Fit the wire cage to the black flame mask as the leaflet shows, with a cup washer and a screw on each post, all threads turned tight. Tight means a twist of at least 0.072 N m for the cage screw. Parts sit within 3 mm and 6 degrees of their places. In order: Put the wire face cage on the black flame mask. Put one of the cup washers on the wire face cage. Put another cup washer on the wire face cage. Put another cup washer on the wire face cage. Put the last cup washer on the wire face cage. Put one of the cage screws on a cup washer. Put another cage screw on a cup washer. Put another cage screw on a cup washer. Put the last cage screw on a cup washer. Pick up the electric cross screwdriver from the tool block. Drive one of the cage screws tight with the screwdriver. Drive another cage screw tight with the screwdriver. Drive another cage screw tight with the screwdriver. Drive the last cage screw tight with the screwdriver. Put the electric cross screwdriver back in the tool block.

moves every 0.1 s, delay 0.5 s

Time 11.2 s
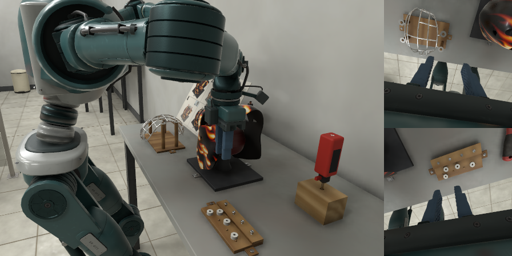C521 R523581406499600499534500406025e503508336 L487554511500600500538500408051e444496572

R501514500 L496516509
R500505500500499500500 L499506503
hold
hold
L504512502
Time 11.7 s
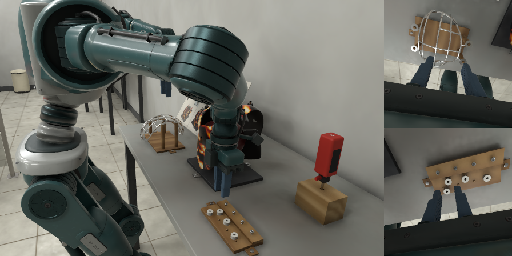C521 R524608407500600500541500409025e510517344 L479574528500600499540499409051e425508579

L507524503
L507530504499500500500
L506529503
L504526502
L502521501
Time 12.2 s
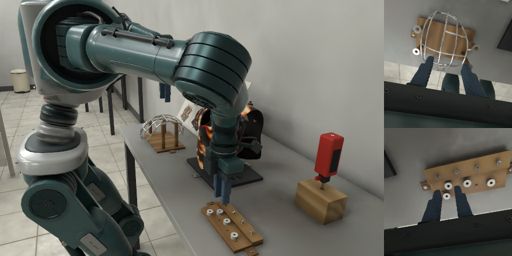C521 R524611407500600500542500409025e511518344 L478578529500600500541500409051e425509579

L501516500
L499512500
L500507500
L500502500500499500500
hold
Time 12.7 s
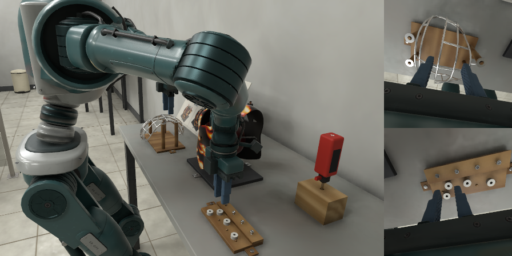C521 R524611407500600500542500409025e511518344 L481593531500600500541500409051e429514579

hold
L500499500500500500460
L500500500500500500460
L500500500500500500460
L500500500500500500460
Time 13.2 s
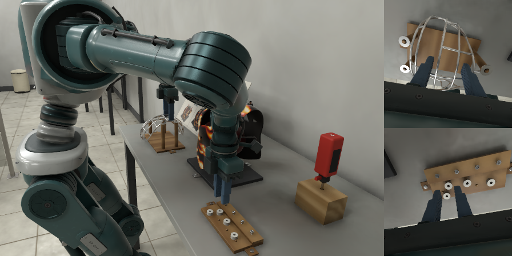C521 R524611407500600500542500409025e511518344 L481597531500600500542500409051e430515579

L500500500500500500490
L500500500500500500490
L500498500500500500490
L500490500
Re500501500 L500479500e496489501
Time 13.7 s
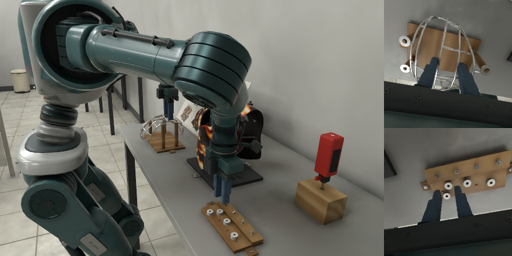C521 R524611407500600500542500409025e511518344 L481597531500600500542500409037e430515579

L501463499
L503450496
L507445492
L510447489
L514450484501501500500
L518452480e526474490
L522455476e531471486
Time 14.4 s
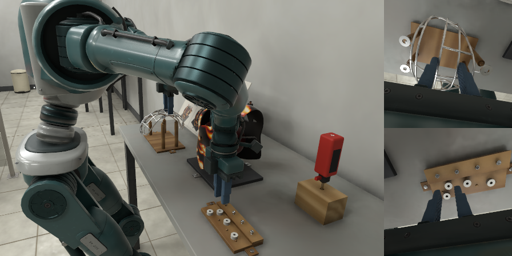C521 R524611407500600499542500409025e510518344 L481586531500600500542500409037e427510579

L525459473
L528463469
L530467466
L532471465
L533475464
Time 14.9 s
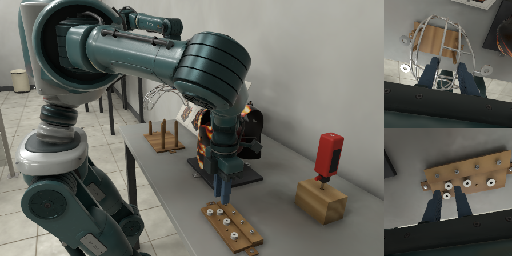C521 R524611407500600499542500409025e511518344 L489558522500600500541500409037e438498575

L534478462e536483464
L535481460e534485461
L535486460e533490458
L536490460e532495456
L536494460e530499455
